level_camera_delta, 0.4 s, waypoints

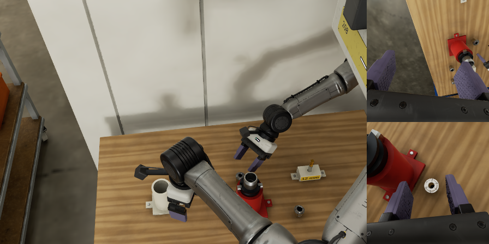R 120 1161 774, -58 67 -47, -64 0 77, 54. L -56 901 508, -3 100 6, 35 -5 94, 94. Base. Camera 1262, -5 77 63, 100 7 0

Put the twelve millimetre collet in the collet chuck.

R481547486500500499500 L500500500 B500500500
